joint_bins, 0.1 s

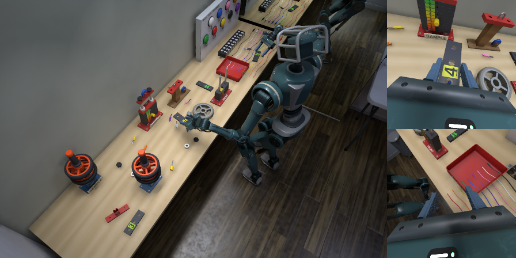R joints 77 77 -77 107 -59 64 -56, 440 -258 201, 14 66 -74, 98 -21 0, 66. L joints 1 21 58 110 52 -84 145, 388 566 137, 84 5 -54, 8 -100 2, 44. Torso joints 369. Base. Camera -448 1243 1521, 43 -39 -81, -68 -73 -1

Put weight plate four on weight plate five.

128 128 128 128 128 128 128 153 125 130 131 137 143 115 128 79 128 128 128 128
